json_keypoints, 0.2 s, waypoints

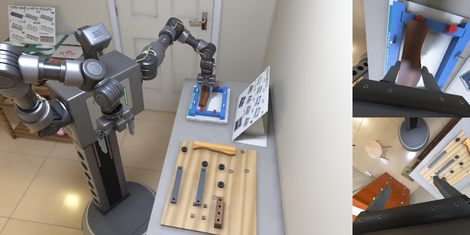R 364 -130 495, 0 0 -100, 0 100 0, 110. L 79 709 94, 0 0 -100, 83 56 0, 55. Base. Camera 1041 -512 1282, -52 52 -67, 71 70 -1
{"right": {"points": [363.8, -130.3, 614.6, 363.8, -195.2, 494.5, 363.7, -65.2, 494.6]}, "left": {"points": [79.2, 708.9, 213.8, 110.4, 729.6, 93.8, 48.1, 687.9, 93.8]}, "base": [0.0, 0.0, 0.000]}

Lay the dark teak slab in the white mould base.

{"right": {"points": [364.5, -130.7, 614.3, 364.4, -195.6, 494.3, 364.4, -65.6, 494.4]}, "left": {"points": [80.0, 707.5, 197.8, 107.0, 725.2, 77.9, 54.4, 689.4, 77.7]}, "base": [0.1, 0.0, 0.001]}
